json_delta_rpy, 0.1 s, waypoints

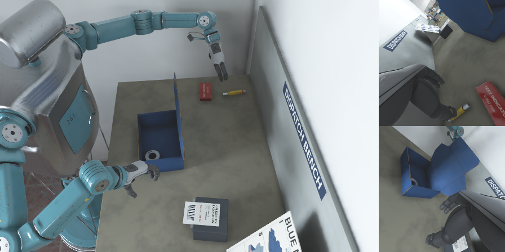R 446 -222 145, 17 -1 -99, 52 85 8, 67, tips 15 5 124, 21 88 125, 4 88 126. L 622 359 143, 19 7 -98, -43 90 -2, 62, tips 15 -8 124, 21 -86 126, 4 -85 125. Base. Camera 712 -703 1046, -14 63 -76, 98 18 -3

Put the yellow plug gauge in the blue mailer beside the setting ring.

{"right": {"position": {"x": 1.0, "y": -1.2, "z": -1.0}, "rotation": {"roll": 0.0, "pitch": 0.1, "yaw": 0.0}, "thumb": {"thumb_x": 0.0, "thumb_y": -0.4, "thumb_z": 0.6}, "index": {"index_x": -0.2, "index_y": -0.2, "index_z": 0.0}, "middle": {"middle_x": 0.0, "middle_y": 0.2, "middle_z": 0.0}}, "left": {"position": {"x": 0.0, "y": -0.5, "z": 1.5}, "rotation": {"roll": 0.0, "pitch": -0.1, "yaw": 0.0}, "thumb": {"thumb_x": 0.0, "thumb_y": 0.1, "thumb_z": 0.0}, "index": {"index_x": 0.0, "index_y": -0.2, "index_z": 0.0}, "middle": {"middle_x": 0.0, "middle_y": -0.5, "middle_z": 0.0}}, "base": {"forward": 9.4, "left": 17.9, "turn_left": -3.1}}
